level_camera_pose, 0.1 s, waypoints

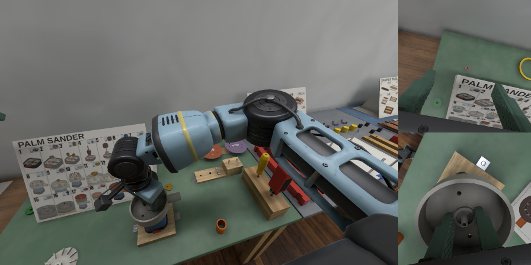R -151 435 216, 1 100 0, -88 1 47, 29. L -603 197 331, -16 83 54, 96 0 28, 78. Base. Head -16 36. Camera 566, 0 59 80, 100 0 0
R462609304501600500412501547029 L349549333484583554596500528078 B500500500 E500500

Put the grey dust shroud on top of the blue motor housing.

R462611304501600501412500548016 L349549333485583554596500527078 B500499499 E503501
